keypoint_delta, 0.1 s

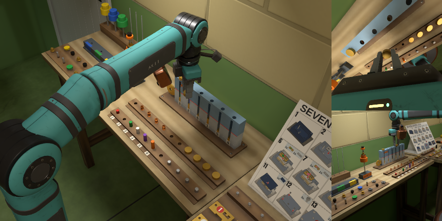R 59 724 832, 0 100 -1, 26 0 -97, 24. Camera 885, -1 70 72, 100 1 0

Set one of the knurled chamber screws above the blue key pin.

R515498553502501493497501509
